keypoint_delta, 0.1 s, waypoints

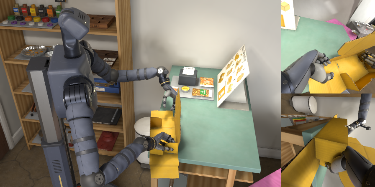R 131 1075 1160, 83 56 1, 0 -1 100, 0, tips 11 39 124, 22 51 126, 4 50 123, -12 50 120, -28 49 109. L 143 1022 1452, -33 63 -71, -94 -32 15, 30, tips 15 -24 124, 21 -69 125, 4 -69 125, -12 -70 122, -27 -72 109. Base. Camera 1951, -1 54 84, 100 2 0

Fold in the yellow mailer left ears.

R500517497502496496501496505t509537479i497476488m502493497r500498499l502498499 L511506505485485499490497499t500500500i500500500m500501500r500500500l500500500 B500500500
